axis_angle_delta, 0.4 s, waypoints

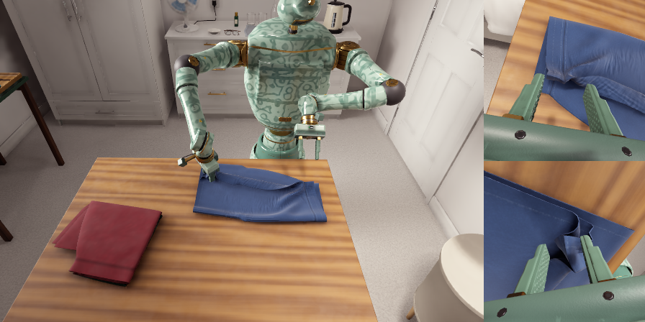R 535 -320 46, -26 1 -96, -76 -62 20, 40. L 499 64 123, 76 -2 -65, 0 -100 3, 50. Base. Camera 1425 -153 866, -77 -3 -64, -4 100 0

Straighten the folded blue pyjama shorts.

right position: -0.4 0.0 -1.5; rotation: -0.39 -0.40 -0.83 1.2
left position: 0.0 0.0 0.0
base: 0.0 0.0 0.0
